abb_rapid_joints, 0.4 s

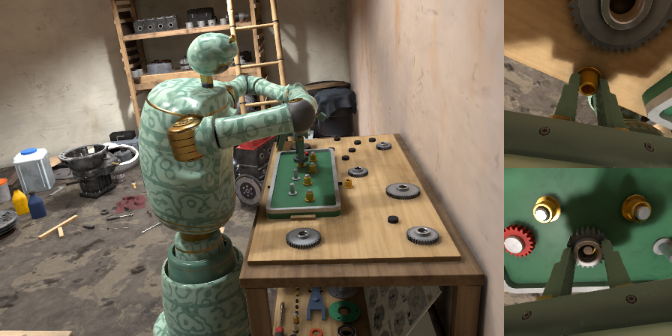R joints 110 -6 -92 94 -117 106 -126, 394 106 81, 0 -1 -100, 20 -98 0, 33. L joints 109 88 -102 139 134 -111 103, 301 333 38, -24 -8 -97, 30 -96 0, 21. Torso joints 212. Base. Camera 471 -1356 617, -16 92 -36, 99 13 -11
T_ROB_R: MoveAbsJ [110.1,-5.7,-91.9,94.0,-117.4,105.9,-125.7], vmax, fine, tool0;
T_ROB_R: g_MoveTo 33.3;
T_ROB_L: MoveAbsJ [109.1,87.9,-102.2,138.6,134.2,-110.5,103.4], vmax, fine, tool0;
T_ROB_L: g_MoveTo 20.9;
Set_torso [212.4];
Set_base [0.0,0.0,0.0];

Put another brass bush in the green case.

T_ROB_R: MoveAbsJ [108.1,-5.8,-93.6,94.0,-118.6,104.0,-124.7], vmax, fine, tool0;
T_ROB_R: g_MoveTo 23.2;
T_ROB_L: MoveAbsJ [110.1,88.0,-101.0,138.6,136.7,-112.5,104.6], vmax, fine, tool0;
T_ROB_L: g_MoveTo 0.0;
